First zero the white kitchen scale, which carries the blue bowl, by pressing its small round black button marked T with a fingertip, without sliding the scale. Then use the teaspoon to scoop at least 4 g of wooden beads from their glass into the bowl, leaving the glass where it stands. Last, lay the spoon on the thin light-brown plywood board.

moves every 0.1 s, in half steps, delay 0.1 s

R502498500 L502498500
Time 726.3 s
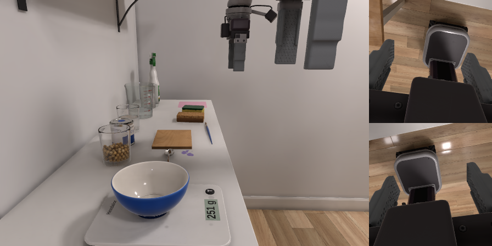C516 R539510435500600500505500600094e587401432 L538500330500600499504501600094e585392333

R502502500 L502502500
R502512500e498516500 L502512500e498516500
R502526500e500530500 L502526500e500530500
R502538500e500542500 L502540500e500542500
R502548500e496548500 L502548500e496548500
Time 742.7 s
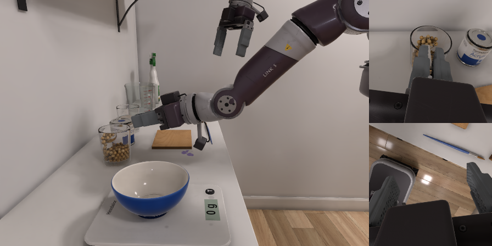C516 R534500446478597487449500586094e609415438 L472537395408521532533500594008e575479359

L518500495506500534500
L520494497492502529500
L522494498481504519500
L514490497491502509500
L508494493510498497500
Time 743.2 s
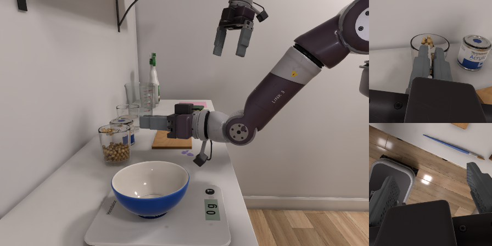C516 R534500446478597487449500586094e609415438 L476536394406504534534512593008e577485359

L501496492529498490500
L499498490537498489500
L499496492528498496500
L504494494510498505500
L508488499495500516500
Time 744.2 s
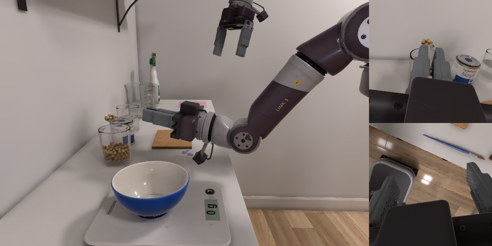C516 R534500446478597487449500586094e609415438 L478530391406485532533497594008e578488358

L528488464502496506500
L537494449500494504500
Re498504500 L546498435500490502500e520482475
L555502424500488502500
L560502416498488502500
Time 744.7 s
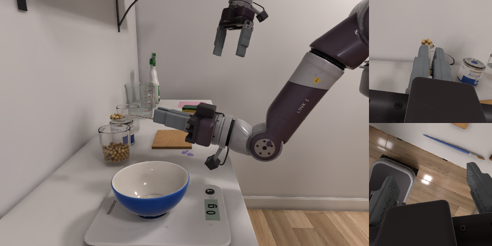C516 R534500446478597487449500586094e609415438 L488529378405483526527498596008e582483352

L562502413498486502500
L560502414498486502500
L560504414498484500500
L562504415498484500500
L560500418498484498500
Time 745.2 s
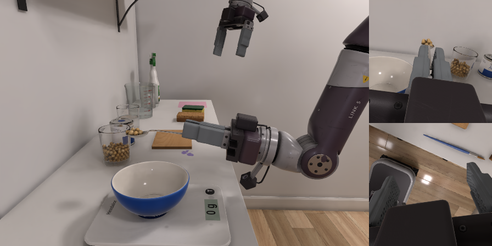C516 R534500446478597487449500586094e609415438 L502530358403483516517500599008e586478345

Re498502500 L555492424497484490500e514456471
Re498504500 L545484433498486478500e514430475
L531484450498490466500
L512488467499492456500
L491488485498496448500
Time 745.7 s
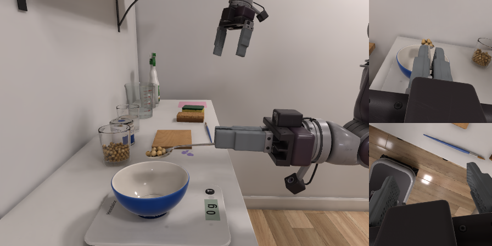C516 R534500446478597487449500586094e609416438 L513528342400506505505500600008e592459338

L476488496498498440500
R500498500 L466484502497500436500
L460480505499500434500
L456480505499500436500
L456484503498500438500
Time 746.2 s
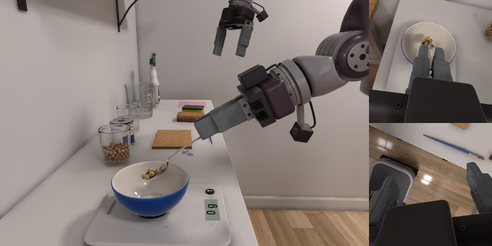C516 R534500446478597487449500586094e609416438 L504524341418557504504500600008e595437338

L460492503498502448500
L470496504499502460500
L486500501500500478500
L498492500
L508462499500500502500
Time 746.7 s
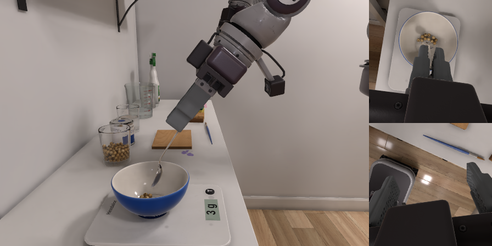C516 R534500446478597487449500586094e609416438 L497523342438579503504500600008e588435338

L511434507500502506500
L497434540501508508500
L479454578501516508500
L465478605501520508500
L460494615501520508500
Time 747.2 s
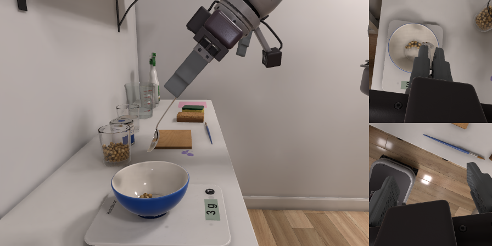C516 R534500446478597487449500586094e609416438 L494510355434575509513500599008e591432342

L460502619501520508500
L460502619503520508500
L462502615503520508500
L465502607502518506500
L474502584502514506500
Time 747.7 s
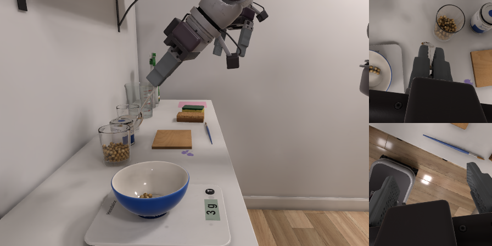C516 R534500446478597487449500586094e609416438 L484511381433572519528501596008e584439352

L482502555502508504500
L492500527502504504500
L501498508
hold
hold
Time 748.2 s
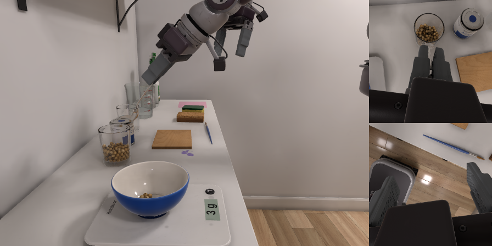C516 R534500446478597487449500586094e609416438 L480512392432570524533500594008e580445357

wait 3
L502498498
hold
hold
L476510506
L453524513500500498500
L447546518500502496500
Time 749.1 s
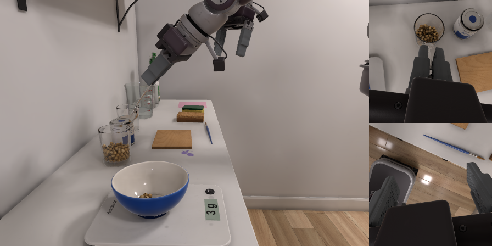C516 R534500446478597487449500586094e609416438 L477513392433570523533500594008e576451358

L455558515498502496500
L471560510498500496500
L484552505
L492542503500500500500
L494536500
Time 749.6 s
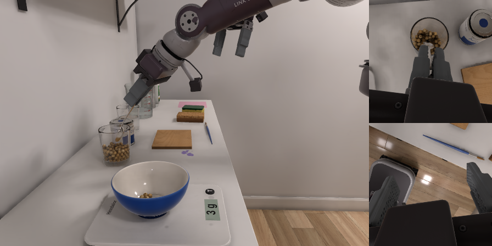C516 R534500446478597487449500586094e609415438 L468526396436573522533500594008e569466361

L494534500502500504500
L494532500503500508500
L496524500505500516500
L500516498508500524500
L506508496510498527500
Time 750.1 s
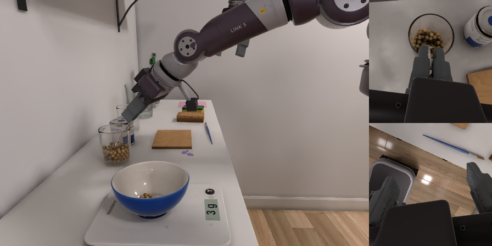C516 R534500446478597487449500586094e609416438 L466535396432569524534500594008e568474361

Re496500500 L510502493510498529500e525518490
Re496498500 L514498493510500531500e535534487
L518496493510500531500
L520496493512500533500
L520498493512500533500
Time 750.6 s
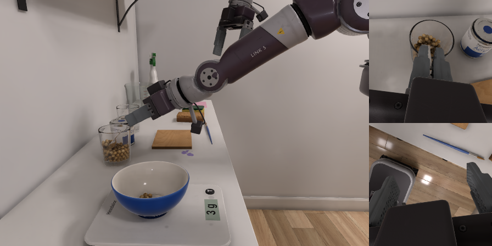C516 R534500446478597487449500586094e609415438 L468536395415544530533501594008e576478358

L519502491513500535500
L517504491513498535500
L518506493511498535500
L516502495506500534500e498542500
L520498497494502528500
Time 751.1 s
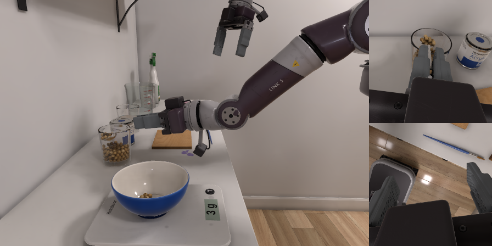C516 R534500446478597487449500586094e609415438 L473537394406513532533501594008e579488357

L520492497483502519500
L516488497489502509500
L510492495504500500500
L501496492524498492500
L499498490535498487500
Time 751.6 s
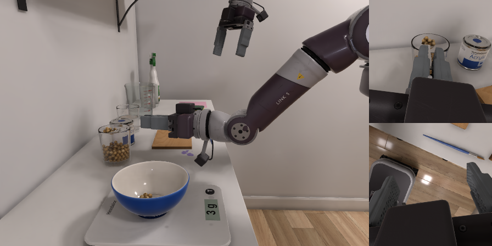C516 R534500446478597487449500586094e609415438 L476536393406504533533507594008e580488357

L499498492530498492500
L504494494516498501500
L508490497499500514500
L510484499490500523500
L510476499494500525500
